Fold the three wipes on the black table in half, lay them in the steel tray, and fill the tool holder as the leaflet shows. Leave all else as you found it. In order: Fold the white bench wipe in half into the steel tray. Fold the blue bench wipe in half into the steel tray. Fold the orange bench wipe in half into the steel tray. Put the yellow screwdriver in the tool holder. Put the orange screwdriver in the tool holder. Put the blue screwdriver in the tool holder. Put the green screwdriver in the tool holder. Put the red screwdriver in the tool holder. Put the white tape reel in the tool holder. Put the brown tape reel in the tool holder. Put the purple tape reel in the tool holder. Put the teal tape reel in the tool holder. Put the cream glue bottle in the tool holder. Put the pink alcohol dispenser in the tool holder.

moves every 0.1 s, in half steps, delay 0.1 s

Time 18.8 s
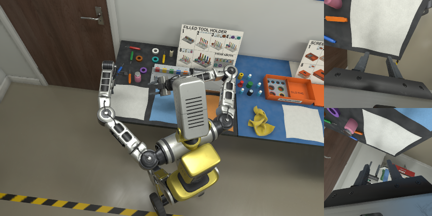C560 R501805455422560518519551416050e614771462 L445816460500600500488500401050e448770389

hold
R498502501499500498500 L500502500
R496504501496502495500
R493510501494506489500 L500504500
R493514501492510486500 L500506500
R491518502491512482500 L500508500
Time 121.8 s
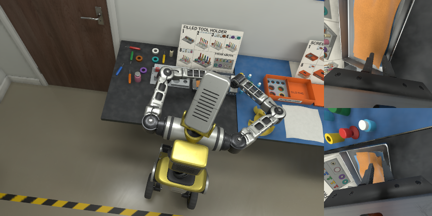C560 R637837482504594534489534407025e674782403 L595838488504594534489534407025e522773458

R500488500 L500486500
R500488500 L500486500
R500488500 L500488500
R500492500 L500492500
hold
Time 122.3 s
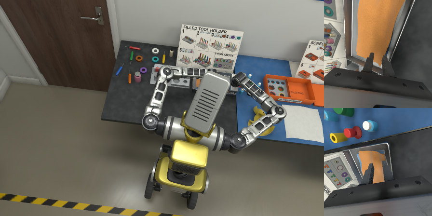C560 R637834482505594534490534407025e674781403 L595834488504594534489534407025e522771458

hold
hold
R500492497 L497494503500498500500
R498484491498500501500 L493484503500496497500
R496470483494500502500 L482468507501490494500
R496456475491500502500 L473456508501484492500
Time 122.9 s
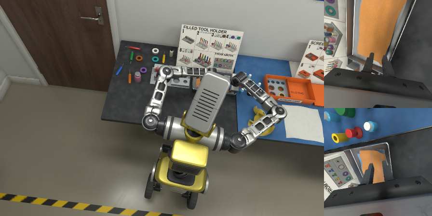C560 R636831481504594533489533406025e674779402 L593831489504594534492534406025e520769458

R495446471491500502500 L467444514501480489500
R494442467490500500500 L463440517503478487506
R493448462488500502500e502470490 L456450522503474487500e453470496
R493460462490500503500 L455464524502472486500
R494474464491500502500 L454480529502472486500
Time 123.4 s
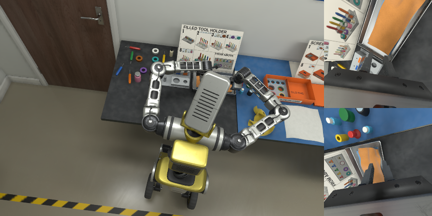C560 R635817472502597524489525404025e675773400 L583817494507592537516536408031e507762458

R492484465493500501500 L454492532503472485500
R494490467494500499500 L452500533503472485500
R494492464493500501500 L452502533503470485500
R494492464493500501500 L454502532503470485500
R495492465493500501500 L452502533502472486500
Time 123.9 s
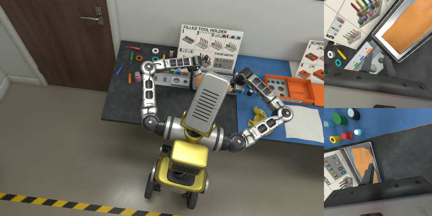C560 R633813462502598518489518402025e677771396 L570816502510590542546534418031e494763458

R494492467493500501500 L452502533502470486500
R492492465494500502500 L452502533502470483500
R494492464494500502500 L452502533502472483500
R494492464493500501500 L452500533503470485500
R492492465494500499500 L452502533503470485500
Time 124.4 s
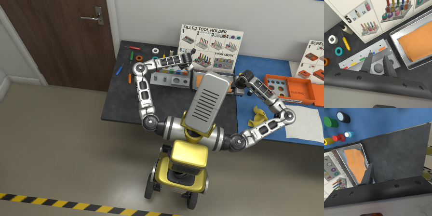C560 R631810452501599512489512401025e678771393 L557816511511588547571526435031e484766456

R492492465494500499500 L452502533503472485500
R494490467493500501500e506490485 L452500533503470485500
R495490465493500501500 L452500533503470485500
R494492464493500501500 L451502534503470485500
R492492465493500501500 L449502533503472485500e474504490
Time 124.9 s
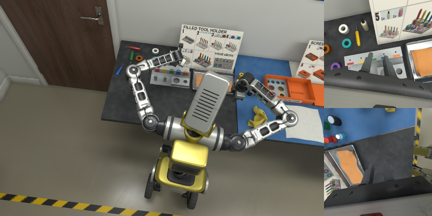C560 R630808442501600507489507401025e680769389 L543816521510585552590515459031e476769454

R492492465493500501500 L452502533503472485500
R494492467494500502500 L455502534502472486500
R495494471496500501500 L459510535503476487500
R498494476496500501500 L466516538502480490500
R497496484 L476526540502486493500
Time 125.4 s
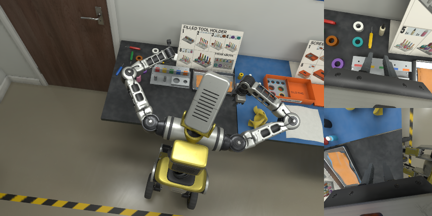C560 R628806433500600502489502401025e681769386 L531818530507582556599503483031e472772453

R498498491497500500500 L485534543502492496500
L491540546
R499500498 L495544548
L496544547500500500500
R500500500 L497544544
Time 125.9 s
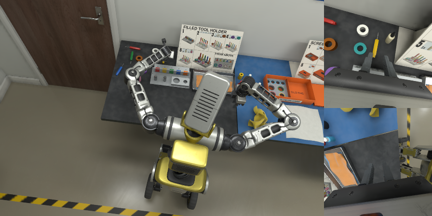C560 R628805431500600500488500401025e681769386 L527829543506582557599500489031e479778457

L497538538
L498532532
L499520524
L500512513
L501504504
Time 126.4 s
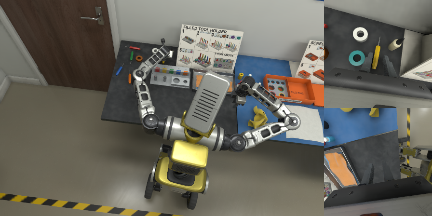C560 R628805431500600500488500401025e681769386 L527837552506582557599500489031e486783459

hold
L500500500
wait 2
L500504503
L499510506
L502520509
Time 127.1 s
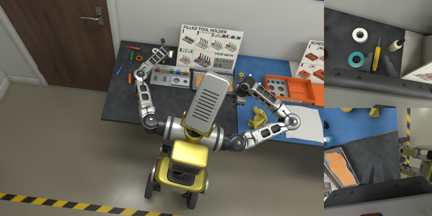C560 R628805431500600500488500401025e681769386 L527838552506582557599500489031e487784459

L500526513500498500500
L500528510
L501524507
L501518504
L501514502
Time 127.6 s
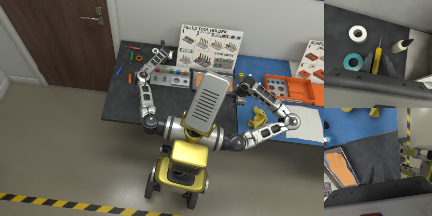C560 R628805431500600500488500401025e681769386 L527845555506582557599500489031e491788460

L498510501
L498506501
hold
hold
hold
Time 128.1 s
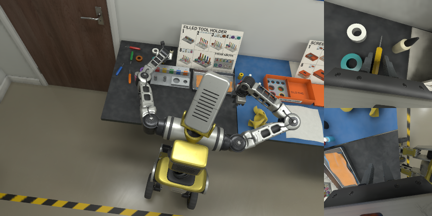C560 R628805431500600500488500401025e681769386 L527847555506582557599500489031e492789460

L500500500499500498470
hold
L499500498500500500500
hold
L500500500
hold
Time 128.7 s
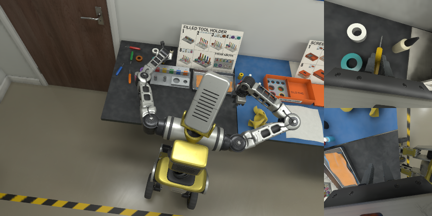C560 R628805431500600500488500401025e681769386 L527847555506582557599500490017e491789460

hold
L500494500
L500486500
L500472500
L500462500
L500450500
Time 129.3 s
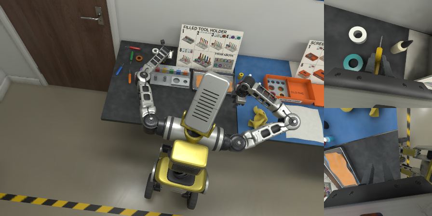C560 R628805431500600500488500401025e681769386 L527841555506582557599500490017e490786460

L502440499
L502436499
L500438500
L500442500501504504500
L499450498501508507500
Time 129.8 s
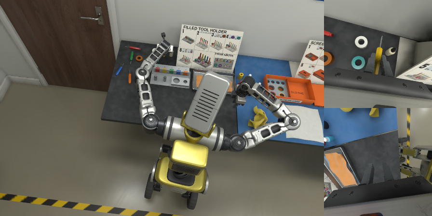C560 R628805431500600500488500401025e681769386 L527824555506582557599501488017e489779460

L501462494502514512500
L501474492504518515500
L498484488505522519500
L498488488506526521500
L500492490505528522500
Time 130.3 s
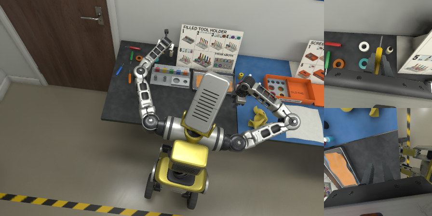C560 R628805431500600500488500401025e681769386 L527817552504580559594517470017e486775459

L500492490505528522500e484486493
L500492487505528522500e484482493
L500492487505526522500e482490491
L501492489505526522500e484496493
L501492489506528523500e485492494
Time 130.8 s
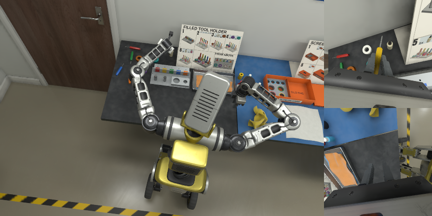C560 R628805431500600500488500401025e681769386 L527815549503578562577537449017e482772457

L498492488506528523500
L500494487505528522500
L501492489506526521500
L500492490506526521500
L500492487505528522500
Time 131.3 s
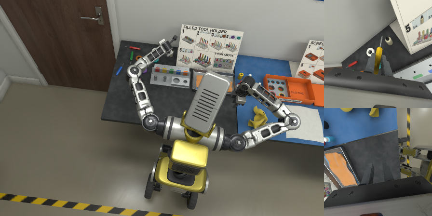C560 R628805431500600500488500401025e681769386 L527813546504575566552555434017e477770455

L500492487505528522500
L501492489506528523500
L501492489506526523500
L500492487505526522500
L500492487505528522500
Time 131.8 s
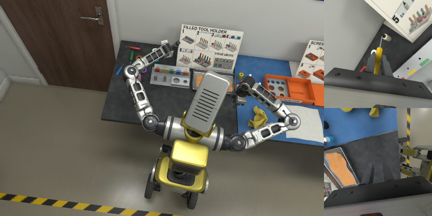C560 R628805431500600500488500401025e681769386 L527811542505573568520566428017e474768453

L501492489505528522500
L501494489506526523500
L501494489506526523500
L500496487506524523500
L500498487504524525500
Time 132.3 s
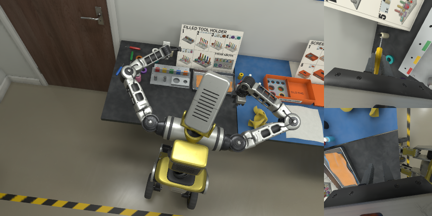C560 R628805431500600500488500401025e681769386 L527809539507570571486571431017e470766451

L500500487506524526500e495488494
L498500488506522526500e494488492
L498500488506522526500e495490494
L501500489506524526500
L501500489507524528500
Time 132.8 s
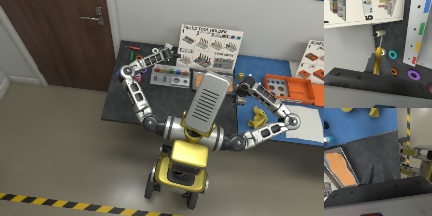C560 R628805431500600500488500401025e681769386 L527809536506568573453567442017e469764449

L500500487507522528500
L500500487506522526500
L498500488506522526500
L500500490506522526500
L501500489506524526500
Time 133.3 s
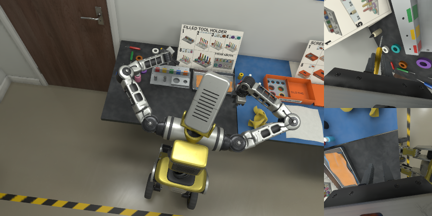C560 R628805431500600500488500401025e681769386 L527809532505565576426554459017e467762448

L500500487506524526500
L500500487506522526500
L501500489506522526500
L501500489507522528500
L500500487507522528500
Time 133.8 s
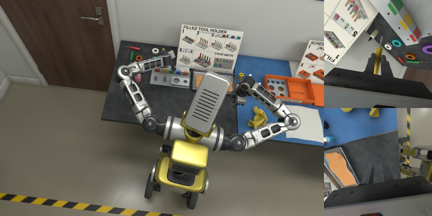C560 R628805431500600500488500401025e681769386 L527809529506561579408534480017e466761446

L500502487506524526500e494488492
L501500489506524526500
L501500489506522526500
L501502489506520523500e491504495
L500506490506518521500e487516497
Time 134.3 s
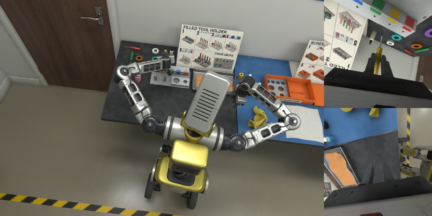C560 R628806431500600500488500401025e681769386 L528809526508558581401510503017e464759445

L501512492504516517500e492514499
L501518494502510512500
L500524497501506507500
L500524500
L500520500
